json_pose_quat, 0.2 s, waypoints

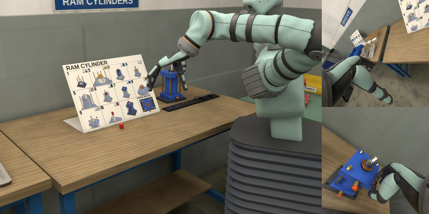R 533 -379 154, 0 1 -100, 66 -75 -1, 2, tips 14 28 89, 16 48 89, 6 36 60. L 328 436 308, 0 0 -100, -94 -35 0, 81, tips 13 10 103, 18 -89 104, 3 -90 105. Base. Camera 25 1327 576, 32 -89 -33, -94 -35 1
{"right": {"position": [0.533, -0.379, 0.154], "rotation": [0.006, -0.935, -0.355, 0.000], "gripper": 0.002, "thumb": [0.014, 0.028, 0.089], "index": [0.016, 0.048, 0.089], "middle": [0.006, 0.036, 0.060]}, "left": {"position": [0.328, 0.436, 0.308], "rotation": [0.001, -0.821, 0.571, 0.000], "gripper": 0.081, "thumb": [0.013, 0.010, 0.103], "index": [0.018, -0.089, 0.104], "middle": [0.003, -0.090, 0.105]}, "base": [0.000, 0.000, 0.000]}

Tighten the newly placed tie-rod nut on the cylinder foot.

{"right": {"position": [0.533, -0.378, 0.155], "rotation": [0.001, -0.991, -0.130, -0.001], "gripper": 0.000, "thumb": [0.016, 0.041, 0.083], "index": [0.018, 0.037, 0.085], "middle": [0.006, 0.036, 0.057]}}
